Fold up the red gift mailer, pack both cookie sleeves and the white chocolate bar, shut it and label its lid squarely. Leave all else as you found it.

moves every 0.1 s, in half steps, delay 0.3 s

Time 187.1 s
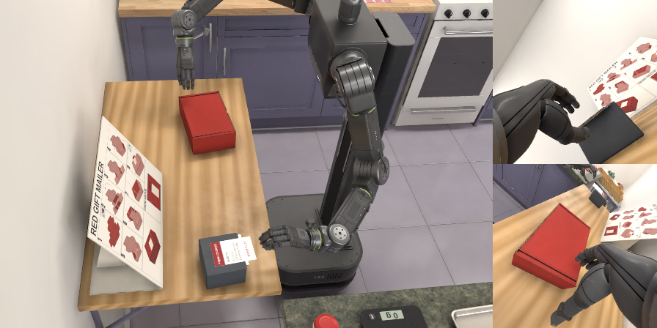C546 R464766609499599512512512401080t512489603i518589604m503589605r490590602l477587586e510702677 L529779442411541478540591509034t513484604i517438605m503438605r489437602l477436591e615778514

L447502488t500495500i500505500m500505500r500505500l500506500
L435502485m500505500r500505500
L441500486t500495500i500505500m500505500r500506500l500505500
L463500492t500496500i500505500m500506500r500506500l500505500
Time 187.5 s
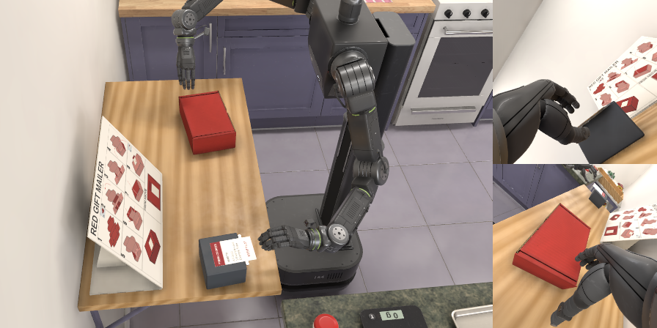C546 R465765609499599512512512401080t512489603i518589604m503589605r490590602l477587586e510702677 L527780441411541478539591510033t513484604i517438605m503439605r489438602l477437591e615778514

Lt500496500i500505500m500506500r500506500l500505500
Lt500496500i500505500m500506500r500506500l500504500
Lt500496500i500505500m500506500r500506500l500504500
Lt500495500i500505500m500506500r500506500l500504500
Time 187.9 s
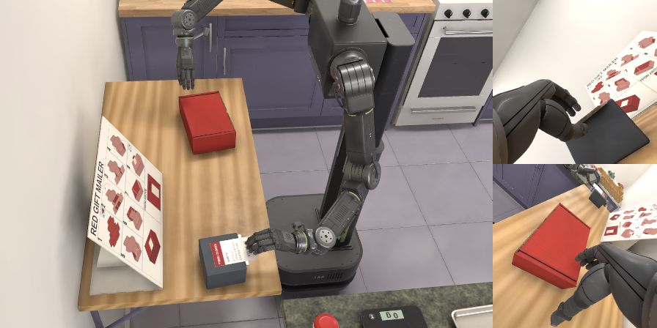C546 R464766609499599512512512401080t512489603i518589604m503589605r490590602l477587586e510702677 L518780439411541478539591510020t513478605i517445605m503446606r489445602l477444591e608779510

Lt500495500i500505500m500506500r500506500l500504500
Lt500495500i500506500m500506500r500506500l500504500
Lt500495500i500506500l500504500
Lt500495500i500506500l500504500
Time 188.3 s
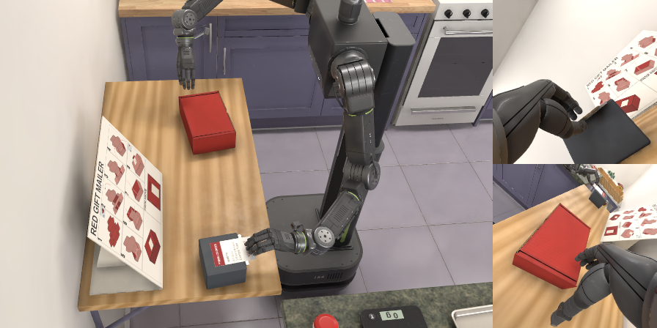C546 R464766609499599512512512401080t512489603i518589604m503589605r490590602l477587586e510702677 L518780439411541478540591510008t513473605i517451605m503453606r489453603l477449591e607779510

Lt500495499l500504500
Lr500502500l500504500
Lt500493498i500503499m500504498r500505499l500506500
L502496500t501489496i500504498m500505497
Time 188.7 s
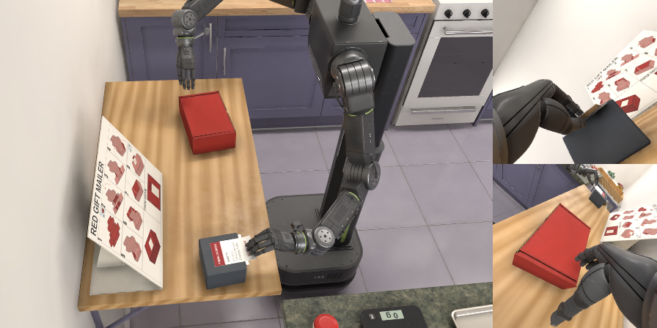C546 R464765609499599512512512401080t512489603i518589604m503589605r490590602l477587586e510702677 L518780439411541478539591510000t513469605i517456606m503456606r489457603l477454592e607779510

L502478502r501502499
L504456502t501488496i500504498m501505498r501503499
L506426505m501504499
L505404511e545476477
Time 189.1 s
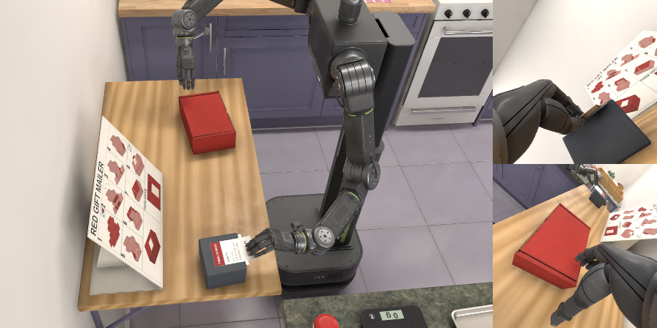C546 R464766609499599512512512401080t512489603i518589604m503589605r490590602l477587586e510702677 L518780439411541478539591510000t513469605i517459605m503458605r489459603l477460592e607779510

L498396538e554474482
L485402567e557476492
L471430601500498502500e551486511
L463458623
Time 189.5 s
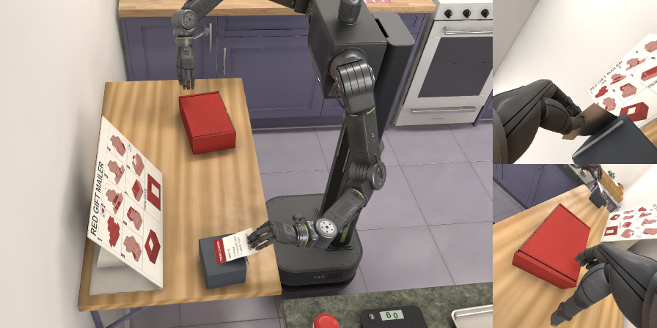C546 R464766609499599512512512401080t512489603i518589604m503589605r490590602l477587586e510702677 L518769440412541478540591510000t513468605i518460605m504459606r490462602l477460592e611777508

L459480636
L457492642
L456496644
L457496642500500502500
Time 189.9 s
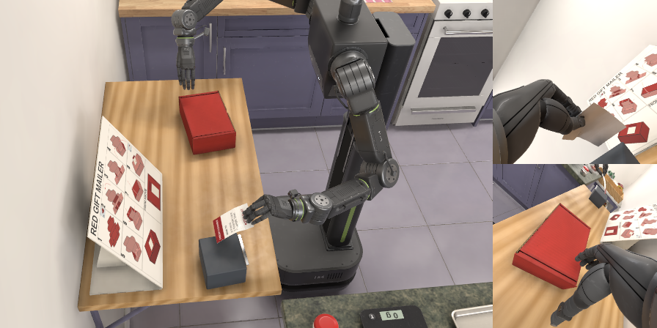C546 R464766609499599512512512401080t512489603i518589604m503589605r490590602l477587586e510702677 L514759454412541477540591511000t513468605i518460605m504459606r490462602l477460592e619774508

L457498642e513488487
L457498642500500500500e501490476
L457500642500500500500e486496476
L459500642e471510489
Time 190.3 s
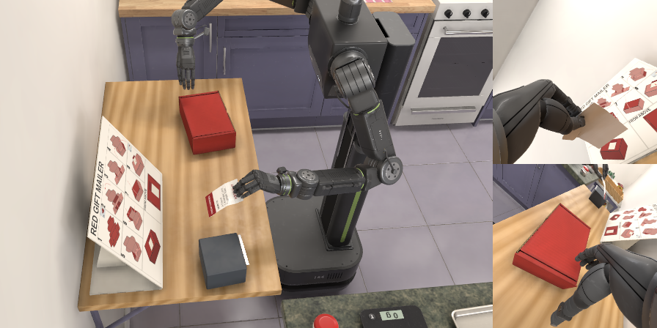C546 R464766609499599512512512401080t512489603i518589604m503589605r490590602l477587586e510702677 L507759475412541476539591511000t513468605i518460605m504459606r490462602l477460592e623774513

L461500643e459522508
L464500645500500500500e453532529
L468502645e450536551
L470502646500500500500e450538571
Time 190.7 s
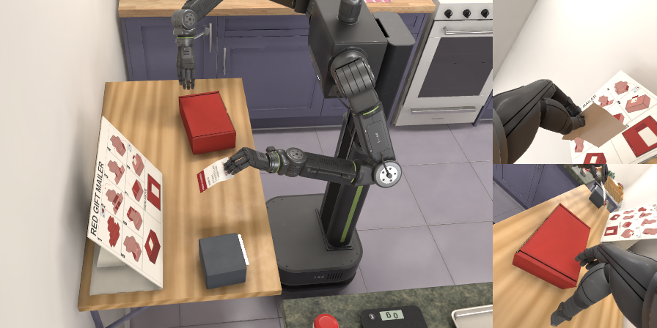C546 R464766609499599512512512401080t512489603i518589604m503589605r490590602l477587586e510702677 L500759497412540475539592511000t513468605i518460605m504459606r490462602l477460592e622773510

L474500648e451536581
L476500648500500500500e447530565
L480500649e438524538
L484502649e428518514
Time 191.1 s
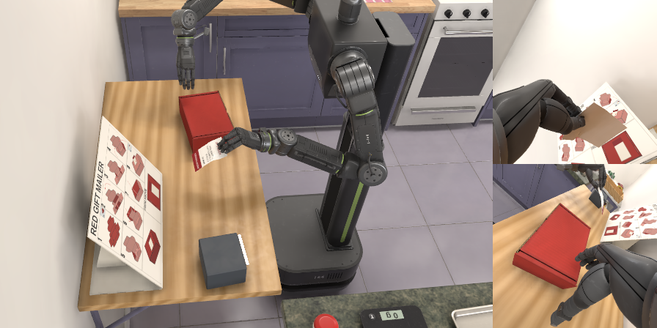C546 R464766609499599512512512401080t512489603i518589604m503589605r490590602l477587586e510702677 L495759519412540475539591512000t513468605i518460605m504459606r490462602l477460592e615778517

L488504648e419516507
L492506648500500500500e411514509
L494506648e405512520
L496506646e417510545
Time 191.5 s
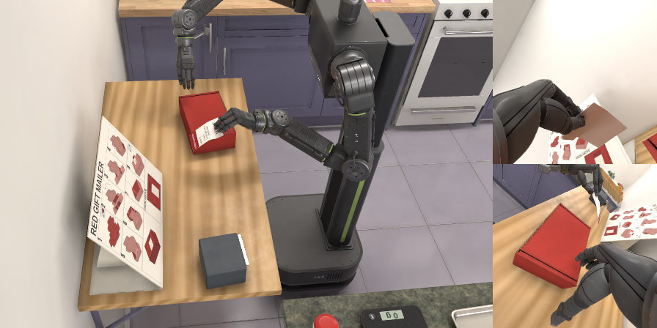C546 R464766609499599512512512401080t512489603i518589604m503589605r490590602l477587586e510702677 L491759541412541474539591512000t513468605i518460605m504459606r490462602l477460592e607783525

L497504637e437508566
L499504623t502488496i500502499m500504498e456504576
L499502600
L500502576498500500500
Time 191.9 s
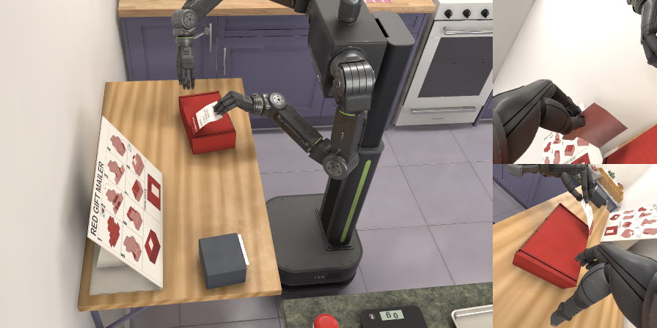C546 R464766609499599512512512401080t512489603i518589604m503589605r490590602l477587586e510701677 L490760564413541473539591512000t513468605i518460605m504459606r490462602l477460592e594785528

L499500548
hold
hold
hold
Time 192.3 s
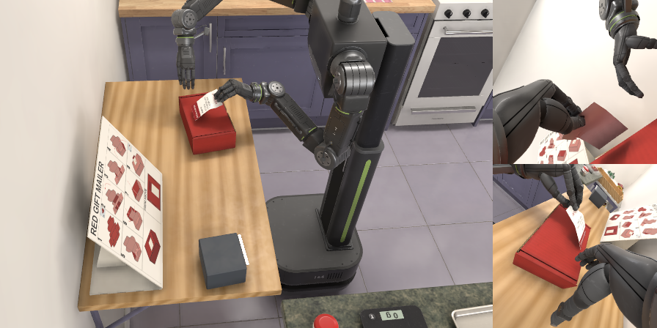C546 R464766609499599512512512401080t512489603i518589604m503589605r490590602l477587586e510701677 L490761579413540473539591512000t513468605i518459605m503459606r490462602l477460592e588785539

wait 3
L504500496
hold
hold
L502498496
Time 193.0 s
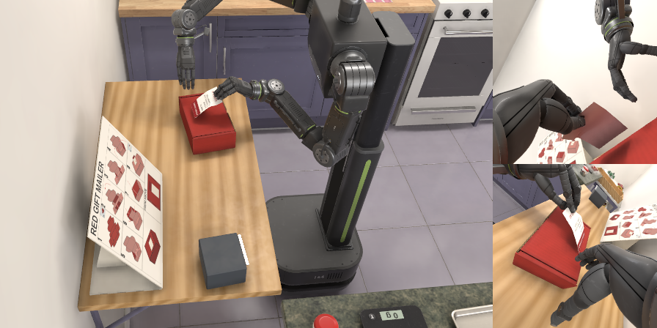C546 R464766609499599512512512401080t512489603i518589604m503589605r490590602l477587586e510702677 L489761581413540473539591511000t513468605i518459605m503459606r490462602l477460592e587785542

R502498498
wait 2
R509500473 L504516500502498500500
R516502445e484492466 L506532503502496500500
R523508416 L506550503
R527512402 L506558501
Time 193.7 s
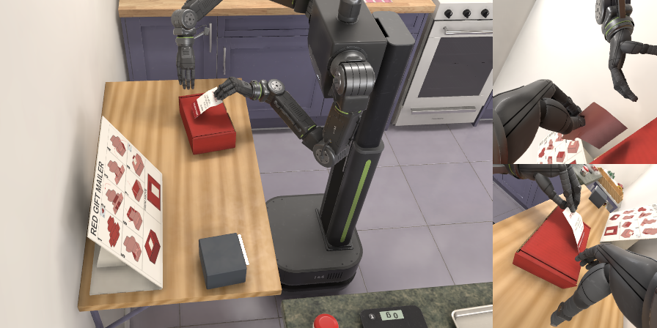C546 R464766609499599512512512401080t512489603i518589604m503589605r490590602l477587586e510702677 L489761581413540473539591511000t513468605i518459605m503459606r490462602l477460592e588785542

R528518408 L506556501
R524522426 L506546501
R517518452 L506530501
hold
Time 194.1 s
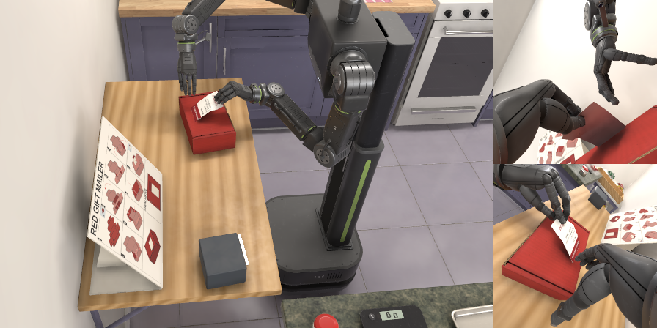C546 R466767600499599512512512401080t512489603i518589604m503589605r490590602l477587586e508701672 L490767581413541472538591513000t513468605i518459605m503459606r490462602l477460592e588785541

hold
hold
hold
L502500498
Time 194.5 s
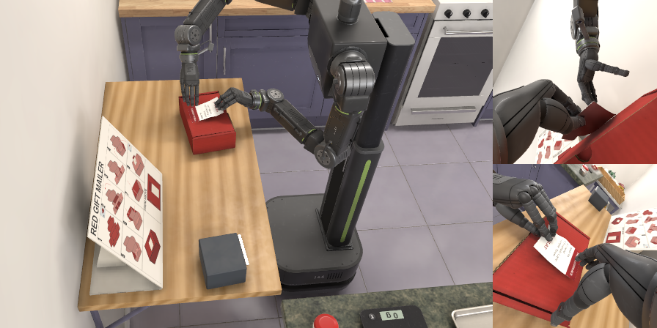C546 R469770591499599512512512401080t512489603i518589604m503589605r490590602l477587586e505702666 L490773582413541472538591513000t513468605i518459605m503459606r490462602l477460592e589785540

hold
hold
R502498496
hold
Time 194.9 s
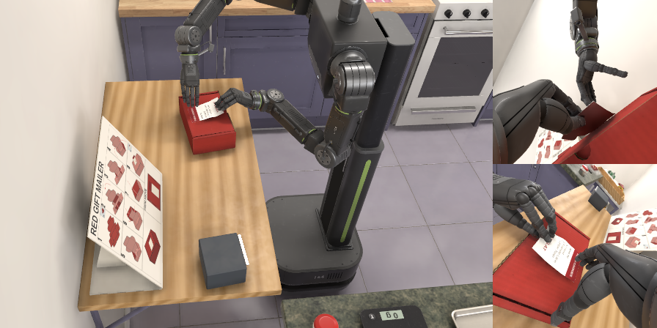C546 R469770590499599512512512401080t512489603i518589604m503589605r490590602l477587586e505702666 L490773582413541472539591513000t513468605i518459605m503459606r490462602l477460592e589785540

hold
hold
hold
R507518491
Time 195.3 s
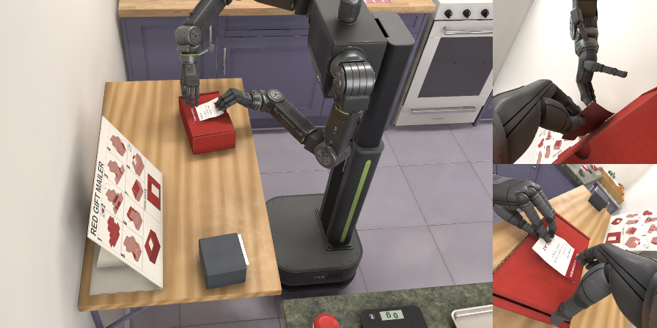C546 R469770590499599512512512401080t512489603i518589604m503589605r490590602l477587586e505702665 L490773582413541472539591513000t513468605i518459605m503459606r490462602l477460592e589785540

R510538485e494514483
R510550483
R508548485
R505532488 Li499504498
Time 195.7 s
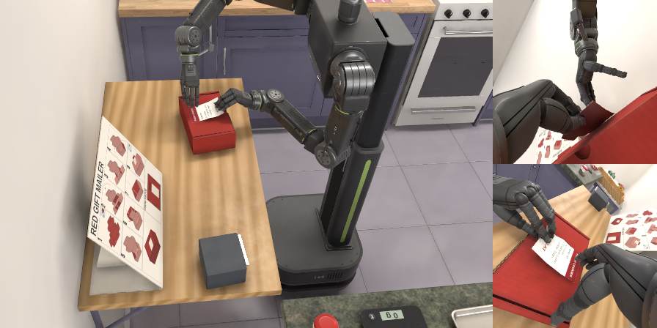C546 R469770590499599512512512401080t512489603i518589604m503589605r490590602l477587586e505702665 L490773582413541472539591513000t513467605i518459605m503459606r490462602l477460592e589785540

R505518494
hold
hold
Rm500502501
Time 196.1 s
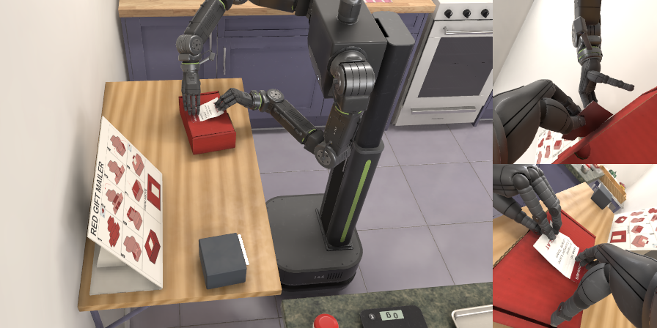C546 R470777587499599512512512401080t512489603i518589604m503589605r490590602l477587586e504705663 L490773581413541472539591513000t513467605i518459605m503459606r490462602l477460592e589785540

hold
Rm500503501
hold
Lt502491497i500502499
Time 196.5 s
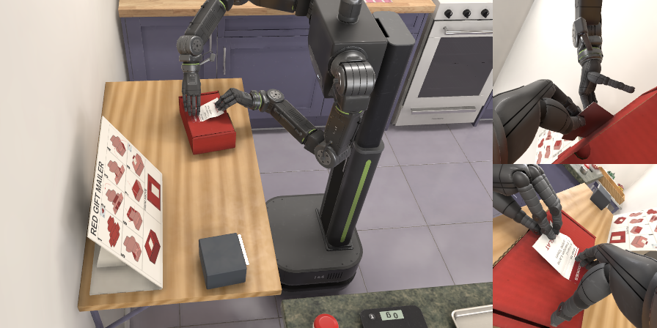C546 R471777587498599511512511401080t512489603i518589604m503588605r490590602l477587586e504706663 L490773582413541472539591513000t513468605i518459605m503459606r490462602l477460592e589785540

Lt501497499i500501500m500501499
Lt500501500i500499500m500499500r500499500l500499500
Rm501503501 Lt500501500i500498501m500498500r500498500l500498500
Lt500502500i500498501m500498500r500497500l500497500
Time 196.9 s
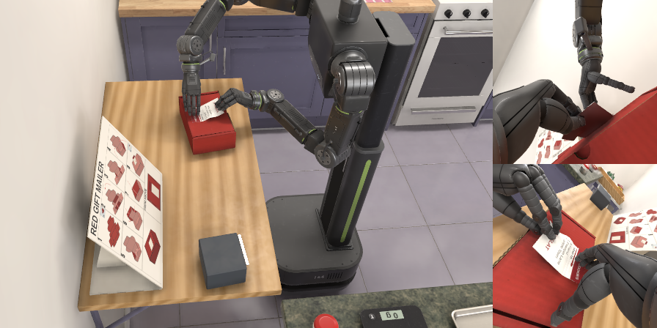C546 R471777587498599510512510401080t512489603i518589604m503589605r490590602l477587586e504706663 L490773582413541472539591513000t513468605i518459605m503459606r490462602l477460592e589785540

Rm501504500 Lt500502500i500496501m500497500r500497500l500497500
Lt500505500i500492501m500493500r500493500l500493500
Lt500508499i500491500m500491500r500490500l499491500
Lt500508499i500492500r500492500
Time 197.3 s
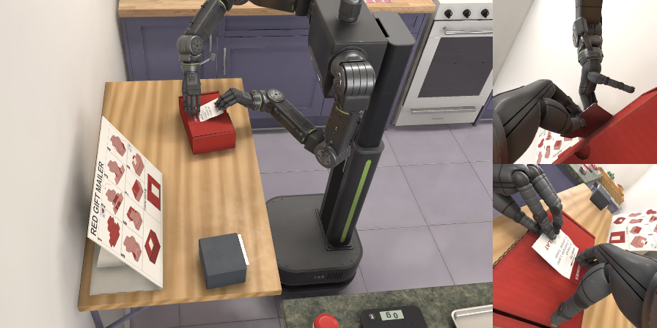C546 R470777587498599510511510401080t512489603i518589604m503589605r490590602l477587586e504706663 L490773582413541472539591513000t513470605i518458606m503457606r490460602l478458591e589785540

Lr500493500l500494500
Rm500504500 Li500498500l500496500
L506498499
L508498501t500499500
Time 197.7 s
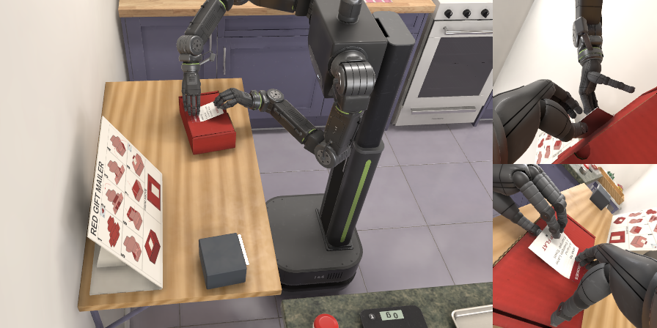C546 R470777587498599510511510401080t512489603i518589604m504589605r490590602l477587586e504706663 L490773582413541472539591513017t513478604i518449606m503448606r490451602l477449591e589785540

Rm500505500 L510498501
L512498501t499497500
L512498501
L514498501t499497500
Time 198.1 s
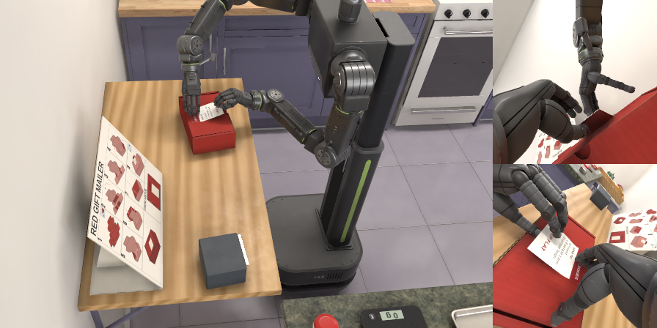C546 R470777587499599510511510401080t512489603i518589604m504589605r490590602l477587586e504706663 L491773582413541472538591513020t513480604i518448606m503447606r490448602l477446591e589785540

L516498502t499497499
L516500502t500497500
L518500502t501497500
Rm500505501 L522500504
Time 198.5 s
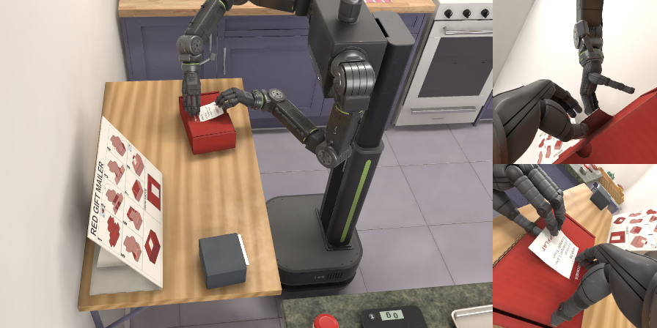C546 R471777587498599510512510401080t512489603i518589604m503590605r490590602l477587586e504706663 L492773582413540472538591513017t512477604i518448606m503447606r490448602l477446591e590785540

L528500505e510500497
L529500507t500499500
L524500505
hold
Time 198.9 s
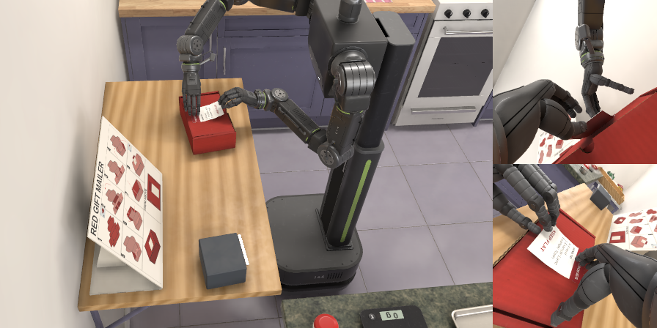C546 R471777587498599510511510401080t512489603i518589604m504590606r490590602l477587586e504706663 L495773583413541472539591513014t513474604i518448606m503447606r490448602l477446591e591785541

Rm500505499
hold
hold
hold
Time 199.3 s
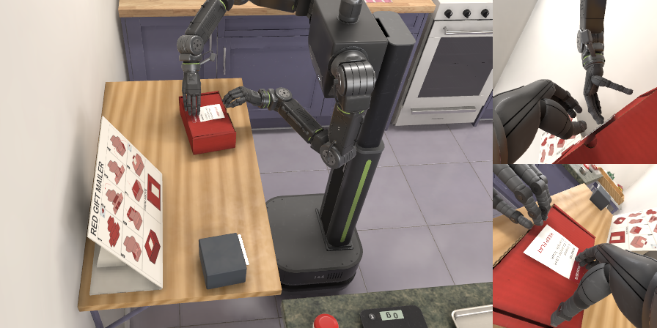C546 R471777587498599510511510401080t512489603i518589604m503590606r490590602l477587586e504706663 L498773584413541472539591513014t513474604i518448606m503447606r490448602l477446591e593785540

R504496498m500504499 L509494473
R510486499 L514488447
R532486505m500504499 L518482422
R551490511m500500499 L518478409
R551504513m500497500 L516478405e524490422
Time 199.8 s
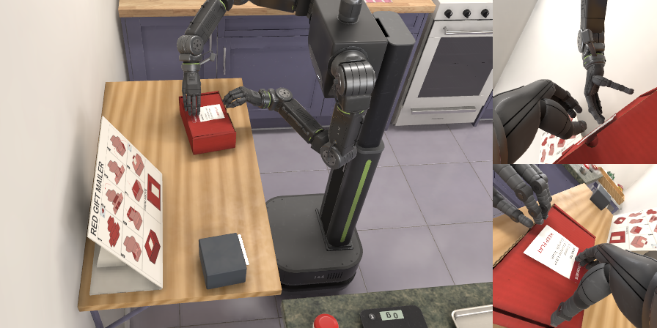C546 R471777587499599511512511401080t512489603i518589604m503591605r490590602l477587586e504706663 L499773583413541472539591513014t513474604i518448606m503447606r490448602l477446591e593785540

R535516510 L508478404
R516518504m500497501 L502480404
R506512501 L497482401
R504496500 L497482401
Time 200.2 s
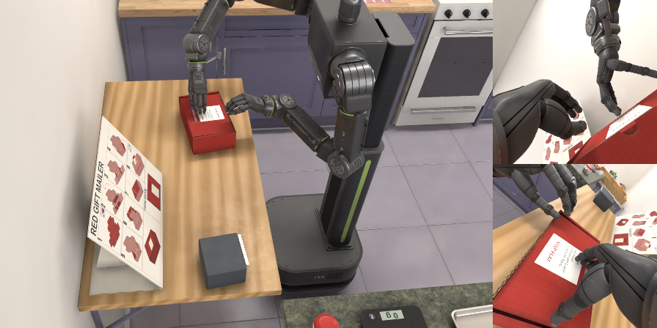C546 R477776589498599512512512401080t512489603i518589604m503592605r490590602l477587586e505703666 L501770569413541472539591513014t513474604i518448606m503447606r490448602l477446591e598785530

R510486503e502486502 L497480401
R531486509e507478513 L497480401
R551490515e512474523 L498480403
R551506513 L498480403
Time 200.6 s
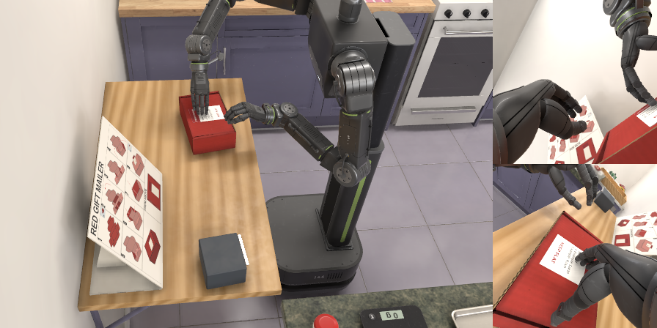C546 R478777589498599511512511401080t512489603i518589604m503590605r490590602l477587586e506704667 L500767555413541472539591513014t513474604i518448606m503447606r490448602l477446591e601782518

R533516510 L498480405
R516518504 L498482409
L497484419
R504496502 L498488443
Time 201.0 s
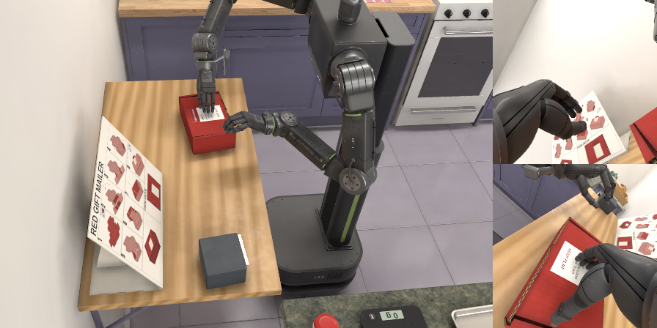C546 R484777591498599512512512401080t512489603i518589604m503589605r490590602l477587586e507700670 L500765540413541472539591513014t513474604i518448606m503447606r490448602l477446591e603778506

R510486505m500501500 L499492468
R529486509
R549492515
R549506515e508486515
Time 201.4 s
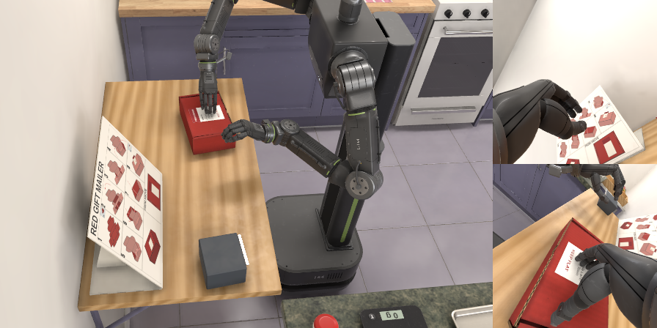C546 R485777591499599511512512401080t512489603i518589604m503589605r490590602l477587586e507701671 L499762528413541472539591513014t513474604i518448606m503447606r490448602l477446591e605772496

R533518510
R516518504
hold
hold
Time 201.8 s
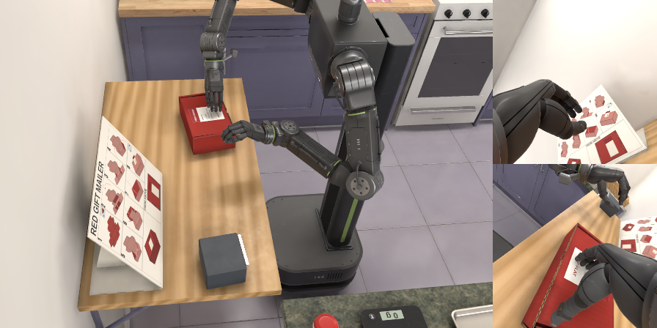C546 R490777593498599512512512401080t512489603i518589604m503590605r490590602l477587586e509699673 L499762527413541472539591513014t513474604i518448606m503447606r490448602l477446591e605771495

Rm501501501
hold
hold
R500474504 Lt500505500i500495499m500495499r500494500l500494500
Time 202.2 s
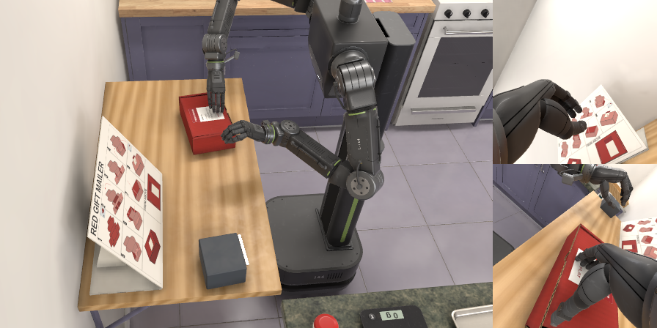C546 R491778593498599511512511401080t512489603i518589604m503589604r490590602l477587586e509699673 L499762527413541472539591513014t513474604i518448606m503447606r490448602l477446591e605771495

R497444512 Lt500511500i500489499m500489499r500490500l500490500
R484418537 Lt500516500i500484500m500487500r500485501l500488500
R471412567e538472558 Lt500518500i500482500m500485500r500483501l500484500
R459428598e547486571 Lt500519500i500482500m500483500r500485501l500484499
R449446617e550496574 Lt500516501i500482500m500481500r500483500l500485496
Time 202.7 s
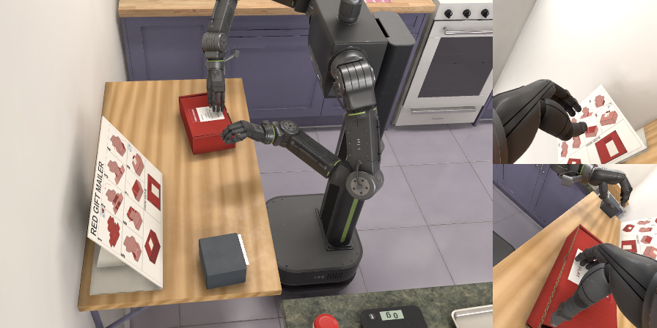C546 R491776594499599511512511401080t512489603i518589604m503590605r490590602l477587586e509698674 L499762527413541472539591513022t513478604i518443605m503443605r490443602l477441592e605771495

R444460627 Lt500516499i500485499m500482500r500483499l500487494
R442466627 Lr500488499
R447472615 Li500497499r500493499
R458478596 Lt500502499r500498500
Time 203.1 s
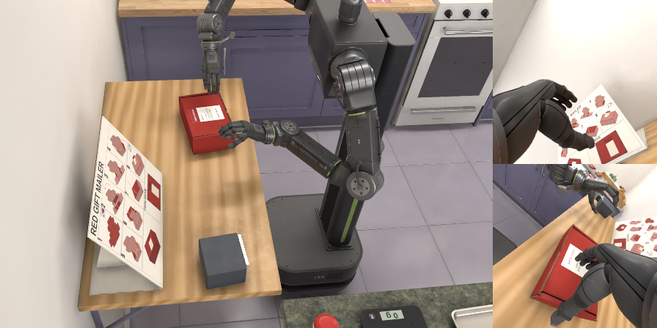C546 R486764605498599512512512401080t512489603i518589604m504590606r490590602l477587586e516695684 L499762527413541472539591513066t513500605i518420606m503422605r489423603l477421590e605771495

R473484563
R486492535 Ll499498499
hold
hold
